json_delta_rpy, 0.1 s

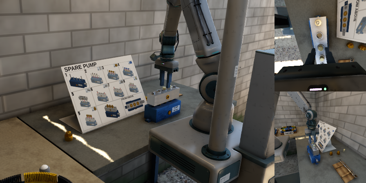R 418 -92 165, 0 -1 -100, 99 11 0, 30. Base. Camera -537 845 587, 74 -59 -33, -61 -79 4

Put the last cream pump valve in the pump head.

{"arm": {"position": {"x": 1.5, "y": -0.6, "z": 3.0}}}
